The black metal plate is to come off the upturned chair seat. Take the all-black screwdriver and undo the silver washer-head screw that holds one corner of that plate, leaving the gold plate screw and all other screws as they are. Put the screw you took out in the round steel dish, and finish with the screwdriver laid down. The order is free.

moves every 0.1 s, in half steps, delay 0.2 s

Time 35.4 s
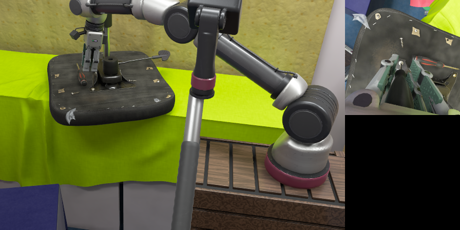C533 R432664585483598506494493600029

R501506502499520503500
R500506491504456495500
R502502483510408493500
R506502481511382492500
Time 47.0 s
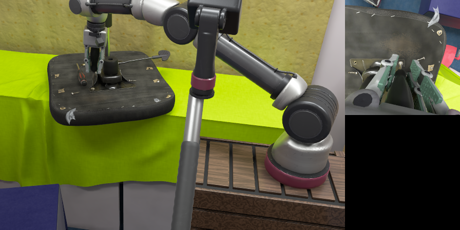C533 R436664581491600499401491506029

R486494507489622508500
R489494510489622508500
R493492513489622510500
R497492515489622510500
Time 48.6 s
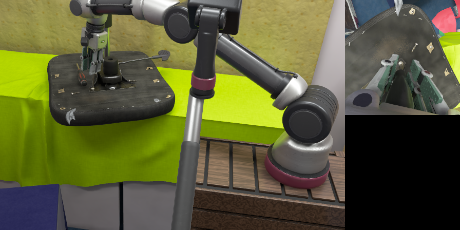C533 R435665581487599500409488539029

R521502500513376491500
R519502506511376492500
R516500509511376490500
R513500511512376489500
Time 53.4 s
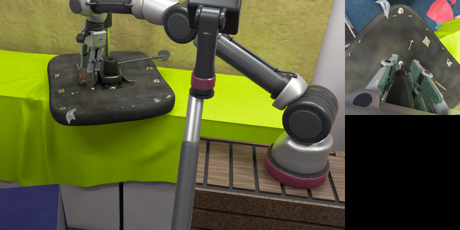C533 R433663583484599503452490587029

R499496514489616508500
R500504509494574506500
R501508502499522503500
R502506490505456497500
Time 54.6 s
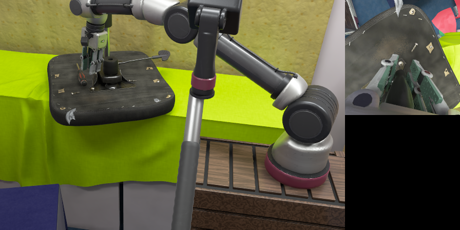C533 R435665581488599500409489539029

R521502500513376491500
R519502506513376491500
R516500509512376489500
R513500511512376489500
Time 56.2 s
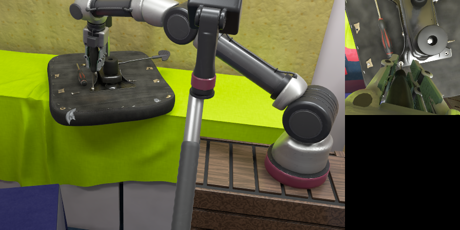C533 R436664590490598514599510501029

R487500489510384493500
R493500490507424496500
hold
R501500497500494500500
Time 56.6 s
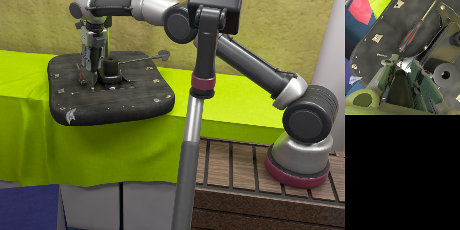C533 R433664588485598512572503569029

R501500497500498500500
hold
hold
R502494499
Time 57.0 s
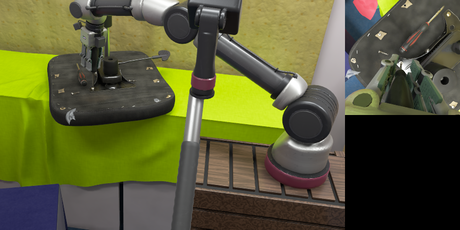C533 R433664588484598512570503571029

R504486498500508500500
R508486503496548505500
R514490504490594507500
R517496507489618508500
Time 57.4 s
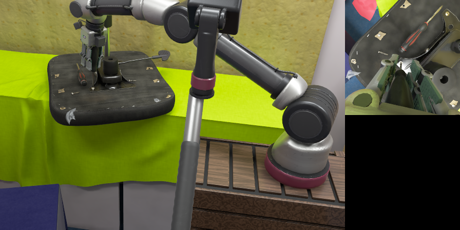C533 R433663588485598513579504561029

R520498503489622508500
R520498499489622508500
R520496494489622508500
R518498491489622508500
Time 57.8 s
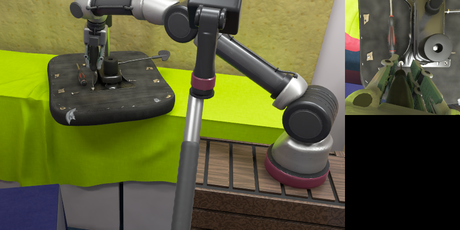C533 R437663590491599514597512480029

R516498487489622508500
R514498484489622508500
R513496482489624508500
R508496480489624508500
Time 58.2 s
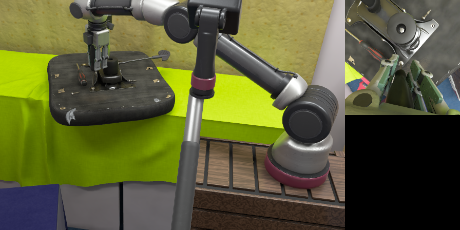C533 R440663588496599511545512412029

R503496480489622508500
R499498478487622509500
R496496480488622511500
R493496483489622510500
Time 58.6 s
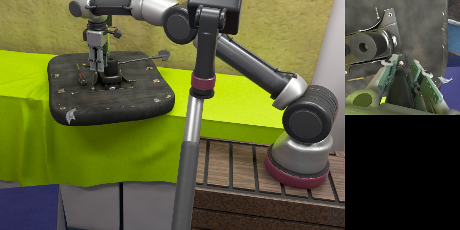C533 R440664584498600505460503409029

R490494485489622508500
R485494490487624509500
R485494492488624511500
R485496497488622511500
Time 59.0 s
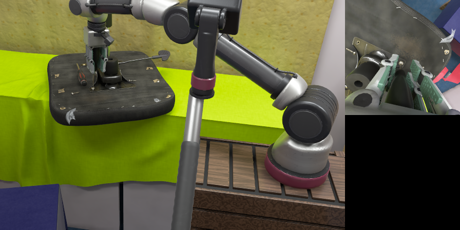C533 R438663581493600500404493473029

R484494499489622508500
R485492506489622508500
R486492507489622510500
R489492510489622510500
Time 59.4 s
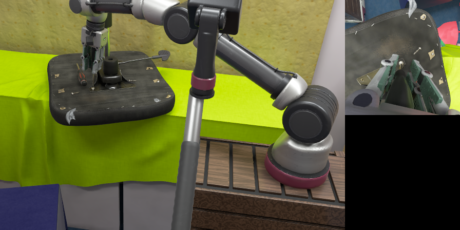C533 R434663582487599500419489558029

R493494513489622510500
R497494515489622510500
R499494514489616510500
R500502509494574506500
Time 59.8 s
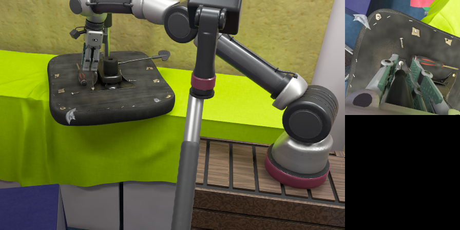C533 R432663585483598506494493600029

R501510502498520501500
R502508490504456495500
R502502483510408493500
R506502481511382492500
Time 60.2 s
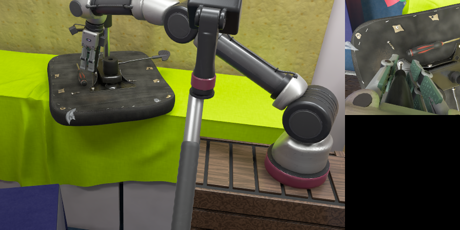C533 R432664586483598507514495599029

R510502481511376492500
R514502484511374492500
R515502485511376490500
R518504491511376490500
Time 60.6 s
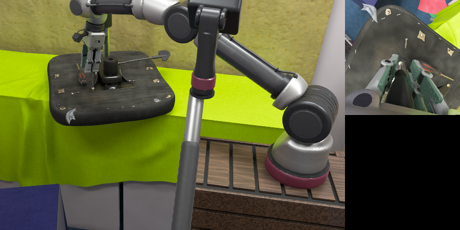C533 R433664582484599502434488574029

R519504492511376492500
R521502498511374492500
R521502500513374491500
R519502506512376489500
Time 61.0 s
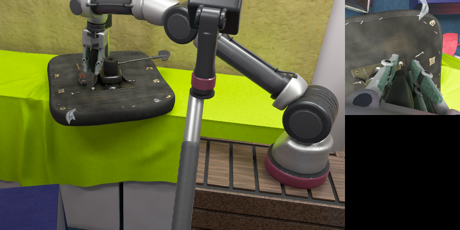C533 R437665581490600499401490496029

R515502508512376489500
R513502511512376489500
R512500514513374491500
R508500516513374491500
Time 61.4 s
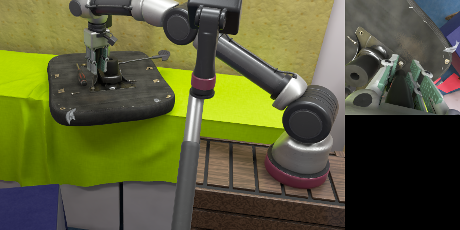C533 R440665583497600503440500420029

R504500516513376491500
R497500515513376491500
R494498514513376491500
R490498512513376491500
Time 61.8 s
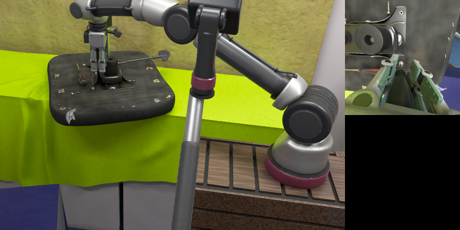C533 R440665587497600509524510403029

R488498511513374491500
R486498507513374491500
R484498504513376491500
R483500498513376491500
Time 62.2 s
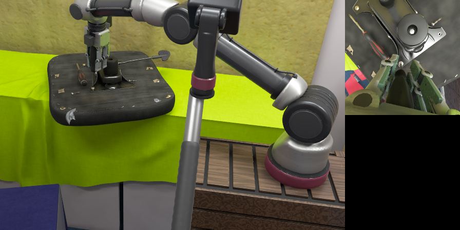C533 R438664590493599514590512458029

R484500495513376491500
R485500490511376492500
R487500489511382492500
R493500490507424496500
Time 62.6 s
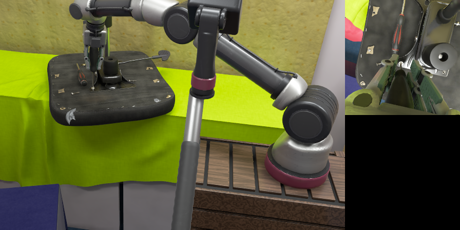C533 R434664589487598514590506543029

R498500496504468498500
hold
hold
R503494496
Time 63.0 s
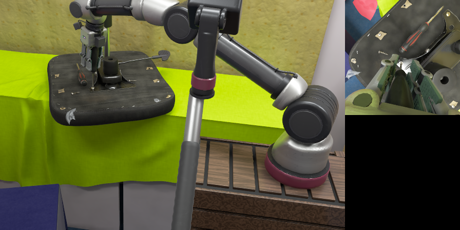C533 R433664588485598512570502571029

R504486498501508502500
R508486503496548505500
R514490506490592507500
R519496506489616508500
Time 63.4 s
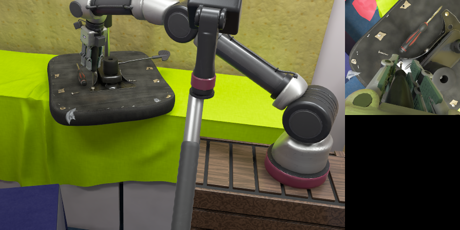C533 R433662589485598513579504561029

R520496503489622508500
R519498497489624508500
R520498494489624508500
R518498491489622508500
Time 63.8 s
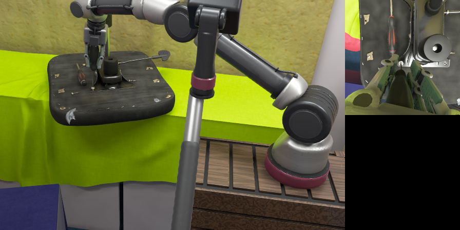C533 R437663590491599514597512479029

R517498489489622508500
R514498484489622508500
R510496481489622508500
R508496480487622509500
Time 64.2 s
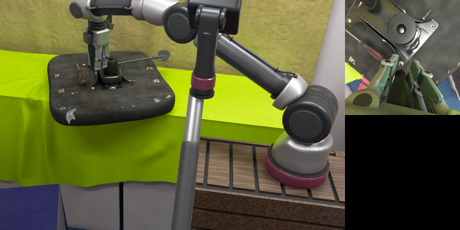C533 R440663588497599511545512411029

R505498479487624509500
R500496479489624508500
R496496480489622508500
R491496482489622510500
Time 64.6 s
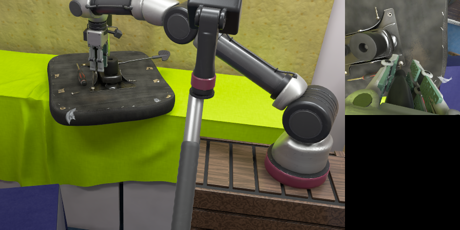C533 R440663584498600505459503409029

R488496486489622510500
R487494489488622511500
R486494491487622509500
R485492497487624509500
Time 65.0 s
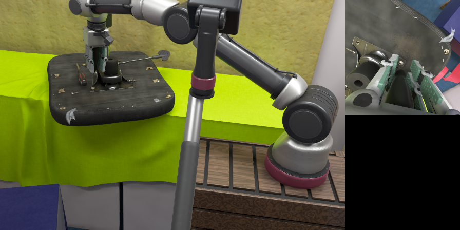C533 R438663581493600500404493473029

R482494500489622508500
R484494504489622510500
R488494507489622510500
R490492512489624510500
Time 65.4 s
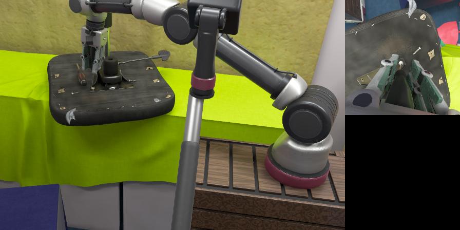C533 R434663582487599500419489558029

R491492514489622510500
R496494514489622508500
R499496514489614508500
R500502509494574506500
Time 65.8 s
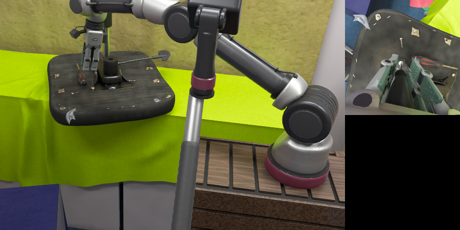C533 R432662585483598506494493600029

R501508502499522503500
R502506490505456497500
R502502483510406493500
R506502481511382492500
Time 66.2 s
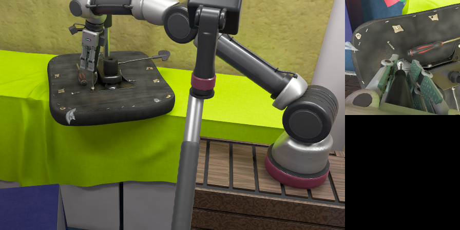C533 R432664586483598508522496598029

R510502481511376492500
R514502484511376492500
R516502487512376489500
R518504491512376489500
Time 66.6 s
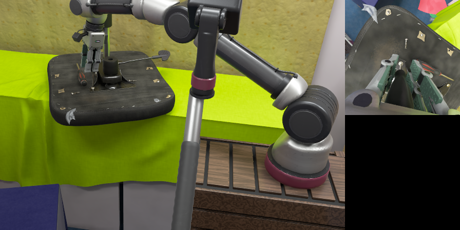C533 R433664582484599502434488575029

R520502494511374492500
R521502498511374492500
R521502500513376491500
R518502504513376491500
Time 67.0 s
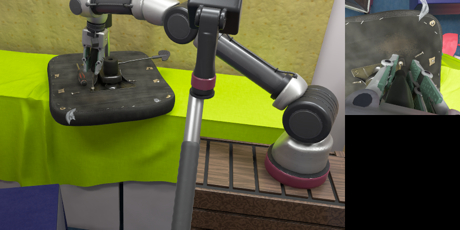C533 R437664581490600499401490495029

R516502509512376489500
R514500513512376489500
R510500515513376491500
R506500515513374491500
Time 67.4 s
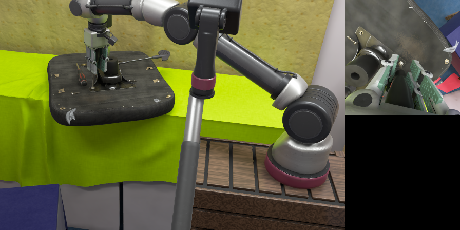C533 R440664583496600503440500420029

R504500516513374491500
R499500514513376491500
R494498514513376491500
R490498512513376491500
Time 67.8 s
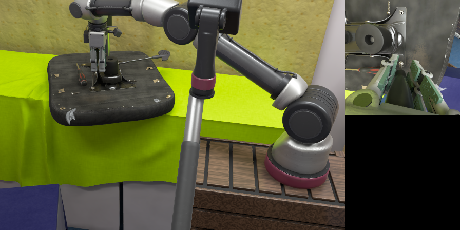C533 R440664587497600509524510403029

R488498511513376491500
R486498507513376491500
R484498504513374491500
R483500498513374491500
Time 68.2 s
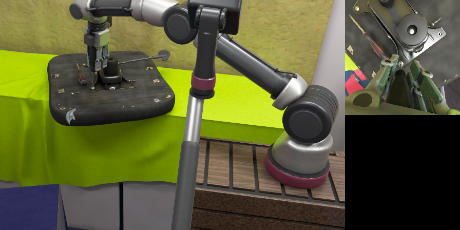C533 R438664590493599514590512458029

R484500495511376492500
R485500490511376492500
R487500489511384492500
R493500490509424495500
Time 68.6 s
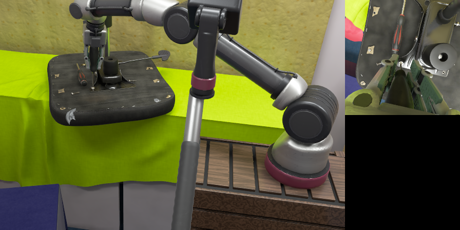C533 R434663589487598513590506544029

R498500496504468498500
hold
hold
R503494496
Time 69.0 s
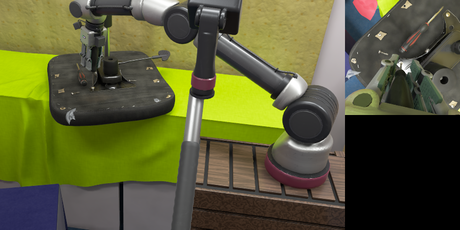C533 R433663588485598512570502571029

R504488498501508502500
R508486503496548505500
R514490506490592507500
R519496506489616508500
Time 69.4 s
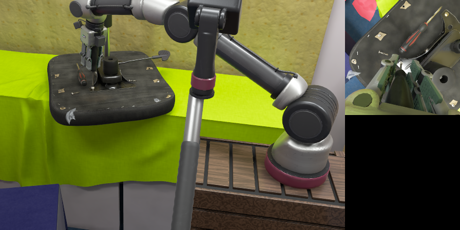C533 R433662589485598513579504561029

R520498503489622508500
R520496499489624508500
R520498494489624508500
R519498490489622508500
